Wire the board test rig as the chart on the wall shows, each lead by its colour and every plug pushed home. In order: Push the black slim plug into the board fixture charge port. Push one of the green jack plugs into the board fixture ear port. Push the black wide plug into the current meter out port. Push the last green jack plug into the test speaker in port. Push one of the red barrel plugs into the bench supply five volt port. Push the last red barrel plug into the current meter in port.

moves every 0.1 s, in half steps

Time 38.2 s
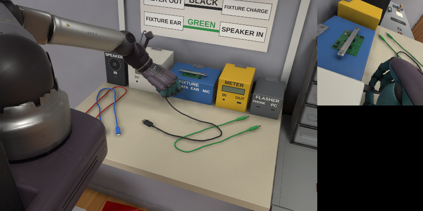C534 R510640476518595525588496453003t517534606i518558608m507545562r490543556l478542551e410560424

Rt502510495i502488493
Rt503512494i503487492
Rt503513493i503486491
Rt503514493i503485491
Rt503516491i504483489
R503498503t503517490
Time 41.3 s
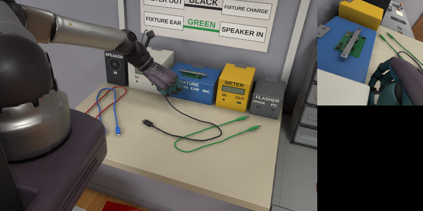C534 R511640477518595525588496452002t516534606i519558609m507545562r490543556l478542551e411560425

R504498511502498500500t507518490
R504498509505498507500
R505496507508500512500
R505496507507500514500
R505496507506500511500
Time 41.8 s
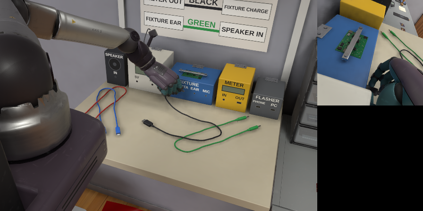C534 R511640478512595528588503452002t518534606i519557608m507545562r490543556l478542551e413557426

R505496507503500505500
R504496509499498496500
hold
hold
R503496507500500498500
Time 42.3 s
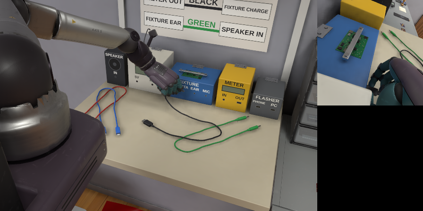C534 R511640478513595527588501452002t517534606i519557608m507545562r490543556l478542551e413557426

hold
hold
hold
R503498503t506515493i503485491
R502498498t505510496i502489494
Rt504508497i502492495
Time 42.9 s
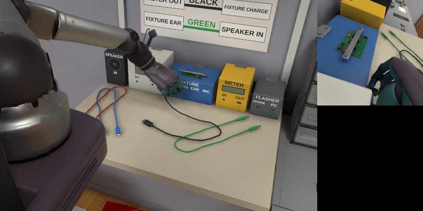C534 R511640478514595527588501452003t518534607i518557608m507545562r490543556l478542551e413557426

R501498496t502506497i501494496
R499498494500496500500t501504498i500495497
R497498487500494500500t500503499i499496498m500500501r500500501
R494500480500494500500i500497499m500499503r500499502l501499502e485494493
R493500476500494500500t499502499m500499504r500499503e481496494
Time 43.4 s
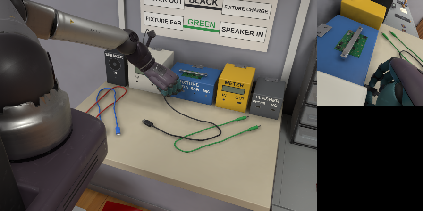C534 R510640476513595528589501455003t519533607i518557608m507545563r490543557l478541551e411556425

R493498476500492500500m500499504r500499503l501499503
R494498478498492500500i501498498m500500504r500499503l500499503
R497498485t500501499r500499503
R498500491i500498499m500500503r500499503l500499502
Rl501500502
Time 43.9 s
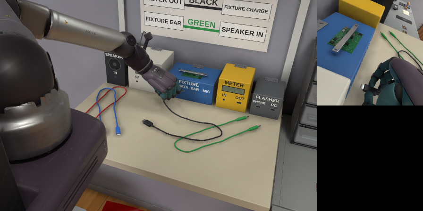C534 R509640473512595527591500459003t518533606i519558608m507544569r490541561l478540555e409554424

Rm500500502r500500502
hold
Rl500500501
Rm500500501
hold
R501504494502496498500t500503499i501496498
R502512490507488497500m500500499r500500499l500500499
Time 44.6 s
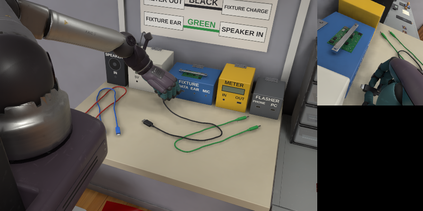C534 R509640473512595528591500459002t518533606i518558609m507544571r490541563l479540557e409554424

R501522484511480498500m500500497r500500498l500500498
R502526482513476497500r500500497
R502528482511480496500m500500497l501501498
R501526486507486497500
R500520492t500502499i500498499m500500499l500500499
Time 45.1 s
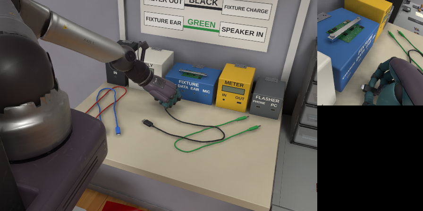C534 R509646470510593536596500472002t518533606i519558608m507544568r490541560l479540555e410550425

Rt500500499i500499500m500500501r500500501l500499501
Rt500498500i500502500
Rt500495501i500504500l500500501
Rt500493501i499509499m500500502r500500502l500500501
Ri499507499m500500504l500500502
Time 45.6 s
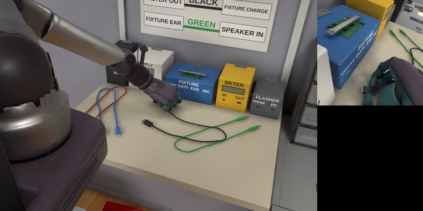C534 R509647470510593536596500473009t518529607i518562608m507544569r490541562l478540556e410550425

Rt499499499i499504499m500500504r500499503l501499502
Rm499500504r500500502l500500502
R500496492r500500502l500500502
R497488483t500501500r500500502
R495484474m500500501
